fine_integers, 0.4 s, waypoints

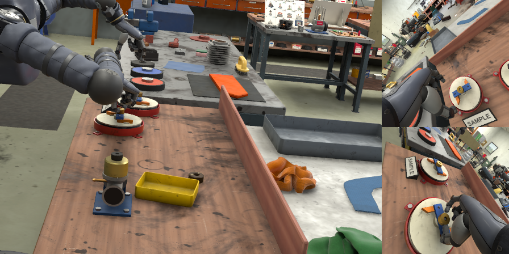R 404 57 63, 1 0 -100, 67 74 1, 17, tips 10 24 107, 22 69 108, 6 45 63, -10 43 56, -22 42 51. L 420 300 203, 0 0 -100, -100 -4 0, 46, tips 16 -5 123, 15 -89 124, 6 -44 74, -10 -40 66, -22 -39 59. Camera 431 -1893 635, 10 95 -29, 99 -7 11
40430,5731,6262,11244,29294,94,1733,980,2431,10725,2151,6873,10817,636,4455,6290,-1001,4328,5575,-2205,4164,5074,41998,29956,20276,-22588,21771,-6,4599,1565,-510,12346,1544,-8852,12416,645,-4366,7423,-966,-3991,6596,-2150,-3936,5935

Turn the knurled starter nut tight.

39998,5346,8904,11132,29334,69,4586,1463,488,12281,1708,8870,12425,636,4318,7287,-991,4082,6260,-2171,3968,5642,42000,29938,20271,-22585,21773,-5,4719,1465,-410,12347,1507,-8949,12431,647,-4382,7366,-971,-3990,6579,-2092,-3951,5879
